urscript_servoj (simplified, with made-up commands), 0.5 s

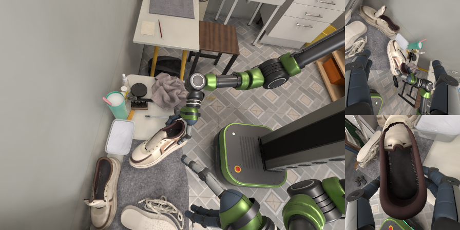R joints -13 28 64 68 -80 54, 679 84 738, 42 54 -73, 53 -80 -29, 69, tips 0 -44 145, 12 43 147, -12 42 146. L joints 27 25 108 76 -84 112, 662 302 991, 64 -37 -67, 25 -73 64, 126, tips 0 75 145, 12 -74 147, -12 -74 147. Torso joints 478. Camera 753 314 1400, -8 -44 -90, -99 -6 12
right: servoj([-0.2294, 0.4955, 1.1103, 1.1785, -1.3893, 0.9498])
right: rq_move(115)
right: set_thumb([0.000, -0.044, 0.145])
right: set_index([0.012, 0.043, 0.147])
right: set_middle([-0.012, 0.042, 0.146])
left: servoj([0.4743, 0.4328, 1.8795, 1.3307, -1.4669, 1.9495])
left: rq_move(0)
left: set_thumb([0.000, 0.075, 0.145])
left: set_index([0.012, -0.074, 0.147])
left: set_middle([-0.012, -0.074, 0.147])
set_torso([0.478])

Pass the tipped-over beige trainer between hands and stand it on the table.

right: servoj([-0.2361, 0.6512, 0.8013, 0.9198, -1.4822, 0.6234])
right: rq_move(145)
right: set_thumb([0.000, -0.017, 0.140])
right: set_index([0.012, 0.019, 0.143])
right: set_middle([-0.012, 0.019, 0.143])
left: servoj([0.5285, 0.4966, 1.9103, 1.3454, -1.5355, 1.9804])
left: set_index([0.012, -0.075, 0.146])
